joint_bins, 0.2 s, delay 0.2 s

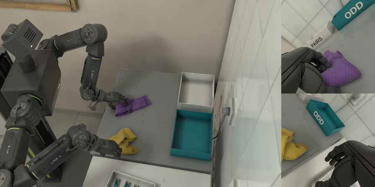R joints 98 92 -89 133 75 -66 36, 417 -322 132, 0 0 -100, 99 15 0, 44, tips 12 11 104, 18 67 105, 3 68 106, -10 68 102, -23 70 92. L joints 121 -7 -138 130 48 -81 157, 423 19 21, 32 5 -95, -94 -13 -32, 44, tips 12 -12 104, 18 -68 105, 3 -69 105, -11 -66 102, -23 -67 92. Torso joints 659. Base. Camera 617 -899 1160, -5 66 -75, 100 1 -6

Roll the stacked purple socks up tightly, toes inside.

128 128 128 128 129 127 128 140 128 128 128 128 128 128 128 128 128 128 128 128 128 128 128 131 126 126 128 128 130 130 57 129 121 127 128 133 127 128 131 127 128 131 128 128 131 128 127 128 128 128
